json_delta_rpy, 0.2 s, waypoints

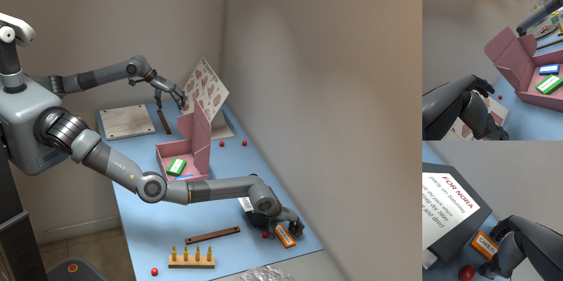R 520 -749 883, -6 -12 -99, 91 -42 0, 61, tips 17 8 124, 27 86 125, 6 86 125, -16 86 121. L 647 -65 1044, 11 -23 -97, -38 89 -26, 83, tips 16 4 123, 28 -96 125, 6 -97 124, -17 -96 121. Base. Camera -453 -1203 2059, 62 51 -60, 66 -75 4

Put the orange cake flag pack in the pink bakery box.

{"right": {"position": {"x": 1.3, "y": 0.1, "z": -4.9}, "thumb": {"thumb_x": 0.1, "thumb_y": -0.3, "thumb_z": 0.0}, "index": {"index_x": -0.3, "index_y": 0.2, "index_z": 0.0}, "middle": {"middle_x": 0.0, "middle_y": 0.2, "middle_z": 0.0}, "ring": {"ring_x": -0.4, "ring_y": -0.2, "ring_z": 0.0}}, "left": {"position": {"x": 0.6, "y": 0.1, "z": -0.4}, "thumb": {"thumb_x": 0.1, "thumb_y": 0.0, "thumb_z": 0.0}, "index": {"index_x": -0.4, "index_y": 0.1, "index_z": -0.1}, "middle": {"middle_x": 0.0, "middle_y": -0.4, "middle_z": 0.0}, "ring": {"ring_x": 0.4, "ring_y": 0.2, "ring_z": 0.0}}}
